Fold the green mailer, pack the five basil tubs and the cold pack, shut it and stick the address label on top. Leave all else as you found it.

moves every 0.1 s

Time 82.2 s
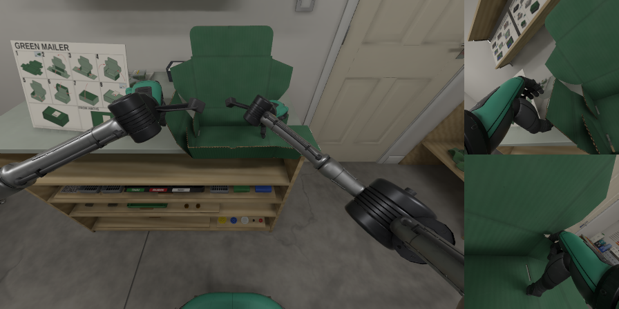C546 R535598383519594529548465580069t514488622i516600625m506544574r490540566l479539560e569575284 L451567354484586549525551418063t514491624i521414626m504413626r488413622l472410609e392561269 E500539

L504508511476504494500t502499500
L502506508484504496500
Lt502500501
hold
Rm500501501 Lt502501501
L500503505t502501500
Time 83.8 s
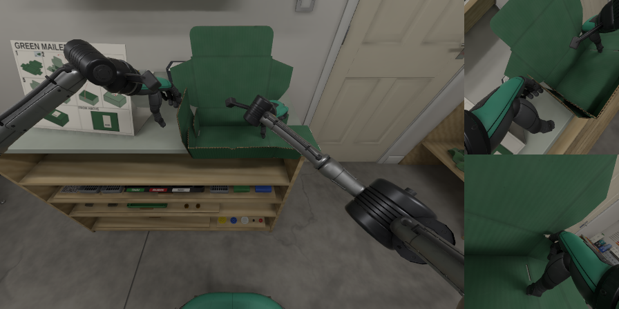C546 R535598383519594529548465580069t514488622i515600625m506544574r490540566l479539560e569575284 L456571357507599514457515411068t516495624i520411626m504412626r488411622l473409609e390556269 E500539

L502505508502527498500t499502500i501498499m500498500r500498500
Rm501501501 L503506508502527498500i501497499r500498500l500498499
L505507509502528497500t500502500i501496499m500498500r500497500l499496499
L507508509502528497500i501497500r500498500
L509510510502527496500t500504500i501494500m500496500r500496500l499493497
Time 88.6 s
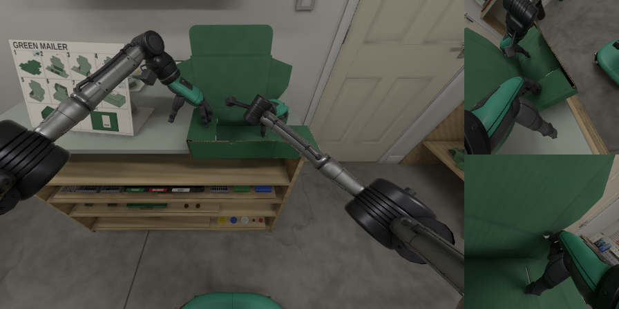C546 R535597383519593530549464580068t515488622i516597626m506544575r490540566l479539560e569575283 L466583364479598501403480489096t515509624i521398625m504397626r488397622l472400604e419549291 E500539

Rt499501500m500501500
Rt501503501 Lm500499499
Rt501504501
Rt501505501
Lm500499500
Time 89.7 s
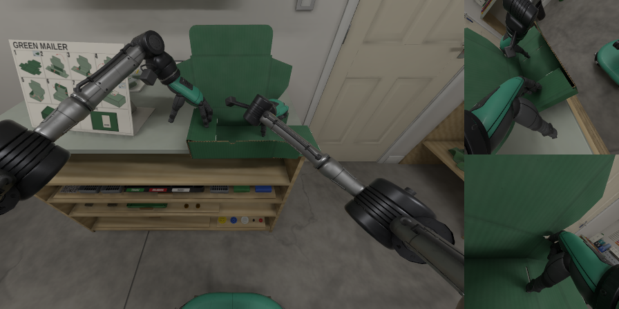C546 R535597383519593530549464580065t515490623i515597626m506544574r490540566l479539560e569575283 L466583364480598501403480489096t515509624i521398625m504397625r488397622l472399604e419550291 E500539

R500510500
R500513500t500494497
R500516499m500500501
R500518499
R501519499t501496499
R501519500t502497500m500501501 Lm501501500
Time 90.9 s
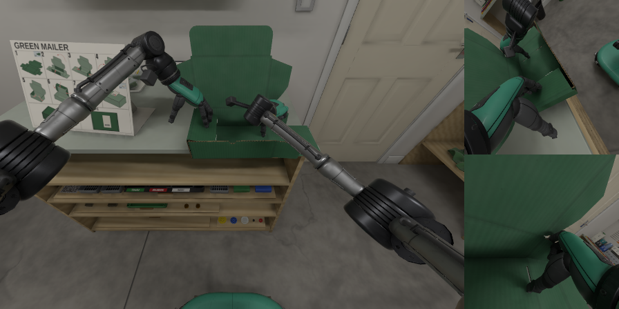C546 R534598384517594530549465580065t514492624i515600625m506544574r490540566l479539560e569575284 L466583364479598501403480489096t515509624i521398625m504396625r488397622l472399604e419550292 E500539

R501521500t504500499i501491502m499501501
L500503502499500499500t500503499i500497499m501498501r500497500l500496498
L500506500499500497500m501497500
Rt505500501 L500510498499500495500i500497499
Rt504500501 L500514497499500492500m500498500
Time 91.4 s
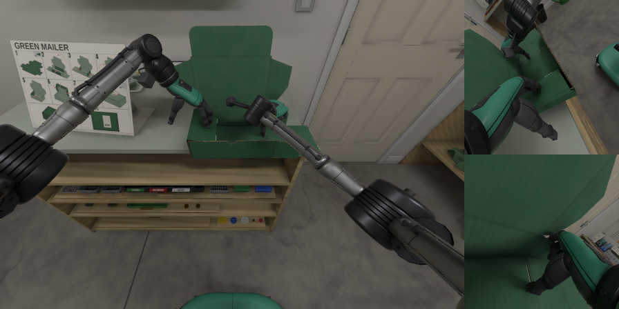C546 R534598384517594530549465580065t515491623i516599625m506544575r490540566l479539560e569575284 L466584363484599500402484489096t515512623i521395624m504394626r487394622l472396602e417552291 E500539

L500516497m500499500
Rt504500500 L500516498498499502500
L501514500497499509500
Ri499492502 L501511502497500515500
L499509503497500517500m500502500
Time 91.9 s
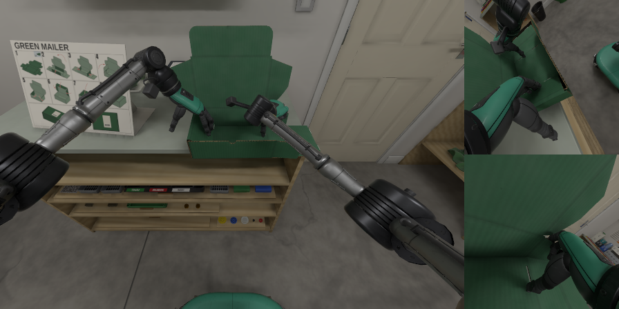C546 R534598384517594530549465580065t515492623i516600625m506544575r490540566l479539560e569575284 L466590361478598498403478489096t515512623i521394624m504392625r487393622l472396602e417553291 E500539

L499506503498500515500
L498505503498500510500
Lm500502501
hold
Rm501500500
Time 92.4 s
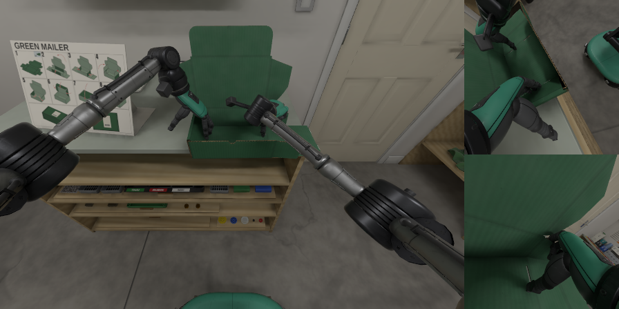C546 R534598383517594530549465580066t515492623i516601625m506544575r490540566l479539560e569575284 L465591361464593496407464489096t515512623i521394624m504393625r487393622l472396602e421551293 E500539

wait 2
Rt504500500m500501501
hold
Rm499501501
hold
Lm501502500
hold
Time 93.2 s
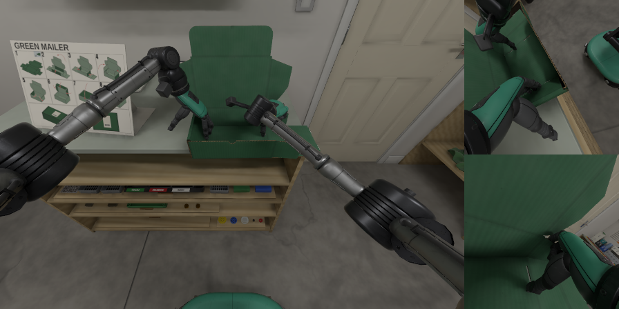C546 R534598383517594530549465580065t515492623i515599625m506543574r490540566l479539560e569575284 L465591361464593496407464489096t515512623i521394624m504393625r488393622l472396602e421551293 E500539

Ri500491502
hold
Rm499501502 L500502503m500502501
hold
Ri500492502 Lm500503501
Rm500502501
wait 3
Rt504500500
hold
hold
Rm500502502
hold
hold
L499503503500500501500
L499505505499501504500
Rm500502503 L497506506499501507500
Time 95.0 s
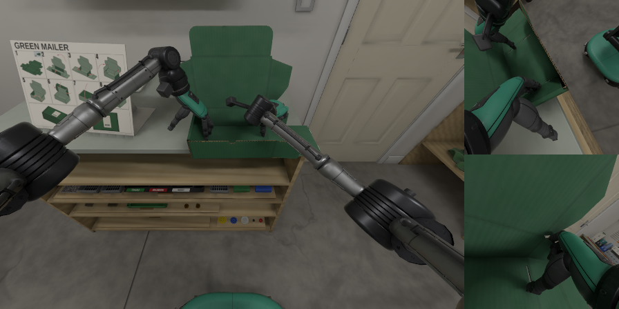C546 R534598384517594530549465580065t515492623i515601625m506544574r490540566l479539560e569575284 L465591361462592496408462490096t515512623i521394624m504394625r488393622l472396602e422551293 E500539

L495505507499500509500
Ri501491502 L493504506499500510500
R501521501 L492501506499500508500
Ri501491502 L492497504499500505500
L490495504e496492500
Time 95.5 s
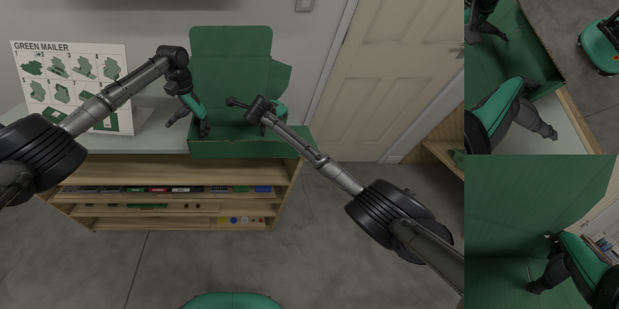C546 R534598383517594530549465580065t515492623i516599625m506544575r490540566l479539560e569575284 L462591362451587495414450491096t515512623i521393624m505391625r487392621l472396602e425548295 E500539

L489495503m499506501
Rm499501501 L487497503i500503501m499508502
L486499503m499510502r500505501
L486500503i500505502m500512502
Ri499492502 L488501502i500507502m500514502r501508502
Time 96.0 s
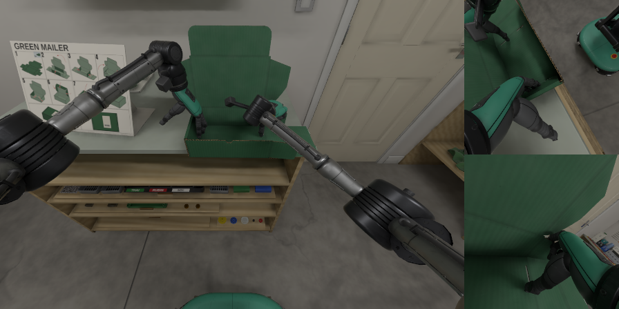C546 R533598383517594530549466580066t519491623i517599625m506544575r490540566l479539560e568575284 L458589362451587496413451491096t515512623i521390622m503386624r487388620l472396602e423546294 E500539

Rm500501501 Li500508503m501516503r501509503
Rt500501500i498492502 Li500509503m501518503r501511503
L492502502i500510504m501519503r501511503
Ri498491502m501501501 Li500510504m501520503r501512503
Li500511504m501521503r501512504
Ri498491502 Lm501521503r501513504
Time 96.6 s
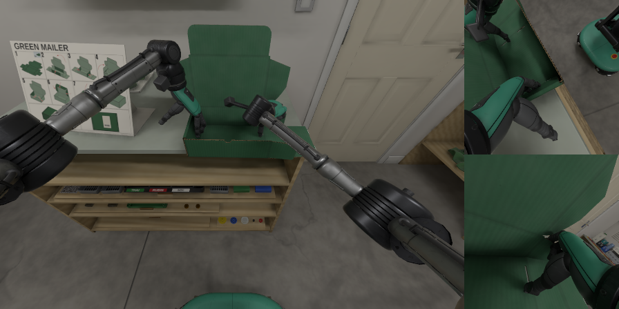C546 R533598383517594530548466581067t520489622i516600625m506543574r490540566l479539560e568575284 L458588362451587496413451491096t515512623i521393624m503390625r487391621l472396602e422546294 E500539

Rt498503500 Li500509503m501520502
Ri498491501 Lm501520502
Li501509503m501520502r501511503
Rt497503501i498492501m499502501 Lm501520502
Lr501511502
Rt496503501i498495501 Lm501520501
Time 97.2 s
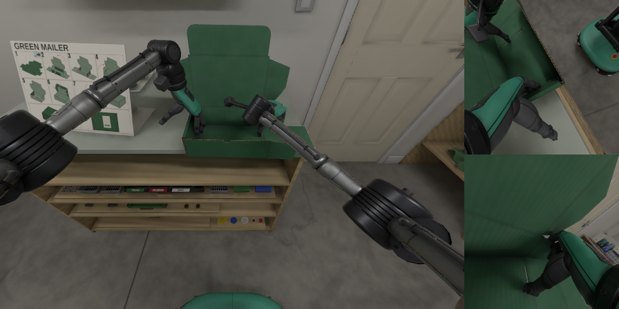C546 R533598383516594530548466581066t520489622i516596626m506544574r490540566l479539560e568575284 L458588362452587496413451491096t515512623i521395625m504392625r487393622l472396602e422546294 E500539

Lm501520501r501510502
Rt495503500m500501502 Li500507502
Lr501509502
Rt494503500 Li500506502
Rt494504501
Rt493504501 Li500505502r501508502
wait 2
Rt492504500 Li500505501
Lr500508502
Li500504501
Rt491504500 Lm500520501r500507502
Li500503501
hold
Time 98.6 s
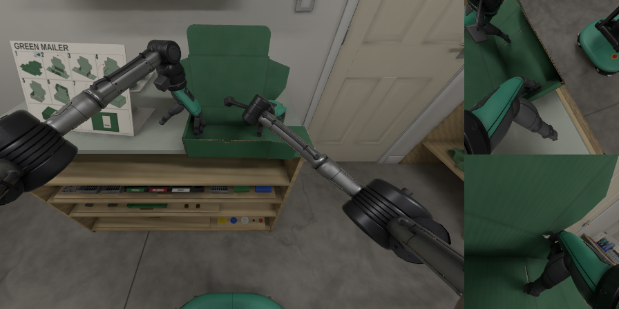C546 R532598383516594530549466580067t519489622i515597625m506544574r490540566l479539560e568575284 L458588362452587496413452492096t515512623i521396625m504393625r487394622l472396602e422546294 E500539

Rt490504500
Li500503501r501507501
Li500502501
Rt489505500i499494501
hold
Rt488505500 Lm501520502
Li501503501r501507502
hold
Rt488504500 Lm501521502
Lr500507502
Rt488504500
Rt488504500 Li500504501m500522501
hold
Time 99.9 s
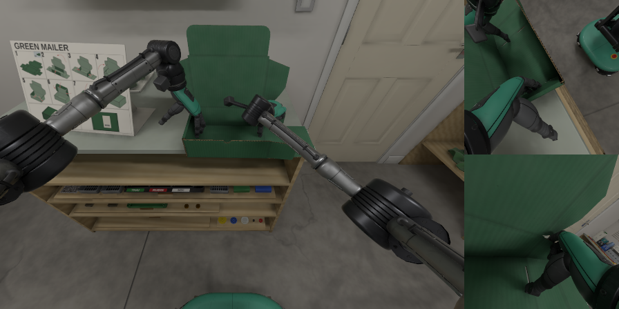C546 R532598383516594530549466580065t517490622i515597625m506544574r490540566l479539560e568575284 L458588362451587496413451492096t515512623i522394624m504392625r488393621l472396602e422546294 E500539

Rt488504500 Li499504501m500523501
Rt487504499
hold
Rt487504499i500495501 L492503503
L494504505499499502500
Rt488504500 L495506506499500502500i500503501m501523501
Rm499501501 L497508508500501503500
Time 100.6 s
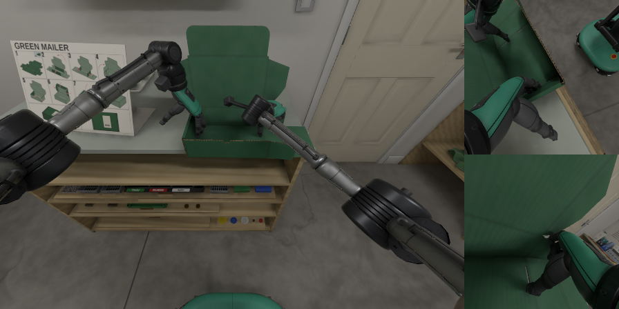C546 R532598383516594530550466580065t516491622i516596626m506544575r490540566l479539560e568575284 L458589363452587496413451493096t515512623i521396624m504395625r488395622l472396602e424546294 E500539

R509521501 L498511508500501503500
Rt488503499 L496514507m499519501
R508522502i498495501 L493516505499499502500i500498500m498516502r499501500
L488514505i500497499m498513502r499499500
Rm500501501 L485512505m497512503r499497499
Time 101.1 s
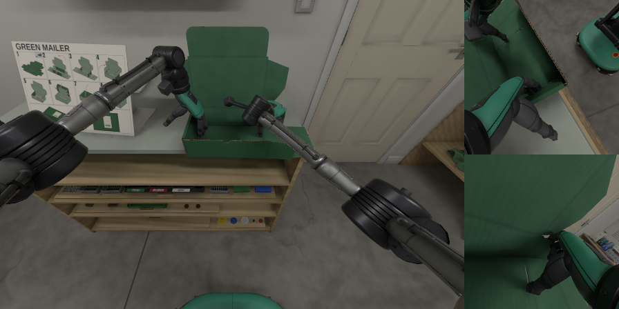C546 R533598384516594530550466580064t515491622i517597625m506544575r490540566l479539560e567575285 L459592365453588498412453495096t515512623i521395624m506400625r488398623l472396602e426547296 E500539

L483510504m497511503r500497499
Ri497494501 L482509504m497512503r500498499
L481507505m497513503r500499500
Rm501501501 L482505505m497516503
L482504504
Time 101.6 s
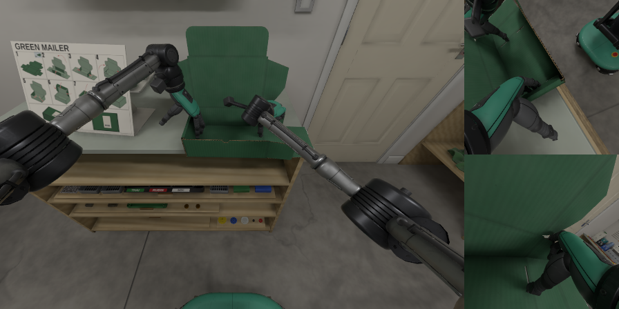C546 R532598384516594530549466580064t515491622i515597625m506544574r490540566l479539560e567575284 L456591365454589498412454495096t515512623i521391623m505389625r487390621l472396602e424547295 E500539

L482503504i500504502m497521504
Rm500501501 L483502504i500506502m497523504r500506502
Rt490503500 L484502503i500508503m498526504r501509503
Li500509503m499527503r501510503
Rm499501501 Li501509503m500528502r502511503
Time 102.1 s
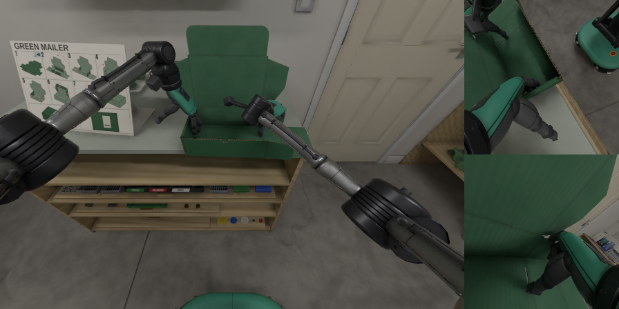C546 R532598383516594530549466580064t514491623i515597625m507543574r490540566l479539560e567575284 L454590365452588497412452495096t515512623i520391623m502388625r486389620l472396602e423546294 E500539

Li501509503m500528502r502511503
Rt491503500 Li501509503m500528502r502511503
Rt491503499i499494501 L492503503i500505501m501525501r501507502
hold
hold
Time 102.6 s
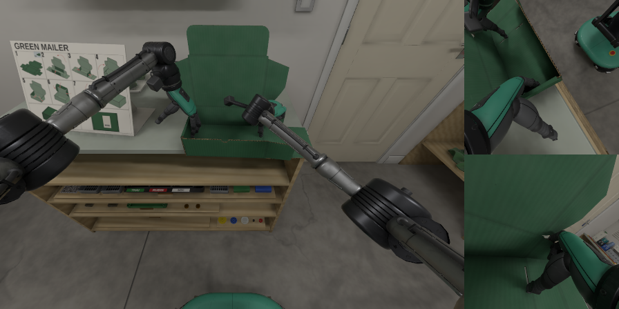C546 R532598383516594529550467580064t515490623i515596626m506543574r490540566l479539560e567575284 L454590365452587497413451495096t515512623i521396624m502394626r488394622l472396602e423546294 E500539

Rt491504500 Li500505502m501523501
Li500508503
Lm502523500
Li500509502
Rt491503499
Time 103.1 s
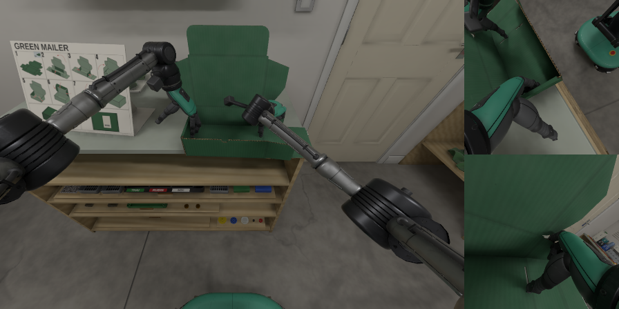C546 R532598383516594529549467580064t515491623i516596626m506543574r490540566l479539560e567575284 L454590365452587497413452495096t515512623i521397625m503395625r488394622l472396602e423546294 E500539

Li499508502
Li499508502r500505501
Rt491503500 Li499509502m501521501
Li499510502r500504501
hold
Li499511502m502520501
Li499511503
Rt492503499 Lr500503501
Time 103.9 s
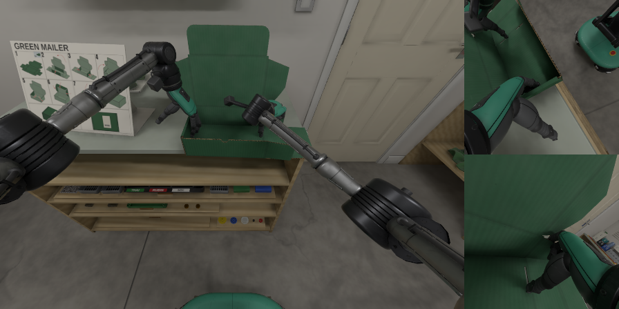C546 R532598383516594529549467580064t515491623i516596626m506543574r490540566l479539560e567575284 L454590365452587497413452494096t515512623i521397625m504395625r488394622l472396602e423546294 E500539

Lm502519501
hold
Rt492504500
Rt492504501m499502502 Li498512502m501519501r500503501
Lm501518501
hold
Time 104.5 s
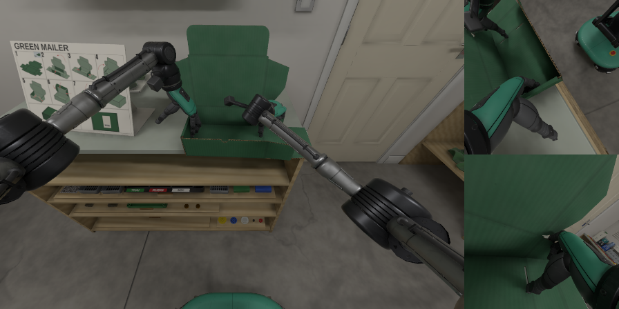C546 R532598383516594529549467580064t515490623i516596626m506544574r490540566l479539560e567575284 L454590365452587497413452494096t515512623i521397625m504395625r488394622l472396602e423546294 E500539

Rt492503499 Lm502518501r500502500
Rt492503499i498495501
Lm502517501
Rt492504500
hold
Rm500501501
Lm502517502
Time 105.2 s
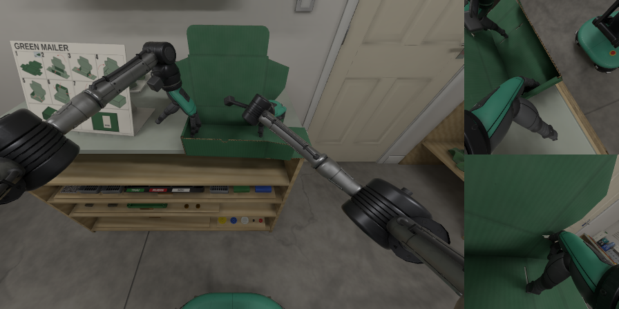C546 R532598383516594529549467580065t515490623i516597625m506544574r490540566l479539560e567575284 L454590365452587497413451494096t515512623i521397625m504395625r488394621l472396602e423546294 E500539

hold
Lm502516502
Ri498494501 Li499512503r500502501
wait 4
Ri497494501 Lm502517501
hold
hold
Lr499503501
hold
Ri498494501 Lm503517501
hold
hold
hold
Lm502516501r500503501
hold
Ri499494501 L490503503499500503500
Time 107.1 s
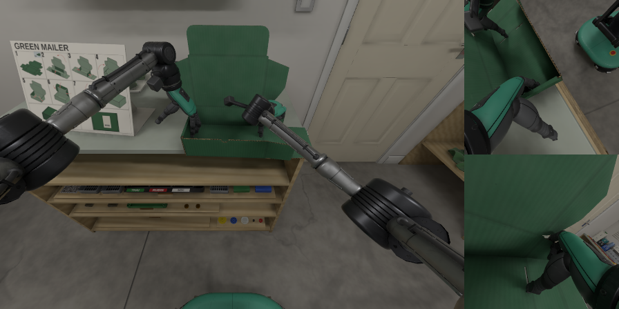C546 R532598383516594529549467580065t515491623i515597625m506544574r490540566l479539560e567575284 L454590365451587497413451494096t515512623i521396625m504394625r487393622l472396602e423546294 E500539

L488502505
L486502507499501502500
L484503507
L484505507500500503500r500504502
L484507506500500503500i498514503r500505502
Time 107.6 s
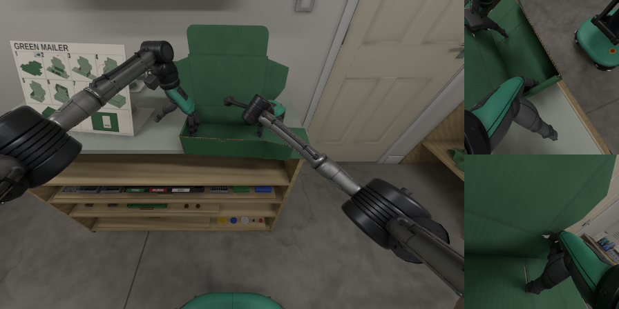C546 R532598383516594529549467580065t517490623i516596626m506544574r490540566l479539560e567575284 L452590367452588499412452497096t515512623i521394624m504392625r487391621l472396602e424545295 E500539

Rm500501502 L486509504m501519502r500506502
Rt490504500 L486512502r500507502
L486515502
Rt489503500 L486517502m502519502r500507502
Rm500502501 L485518503
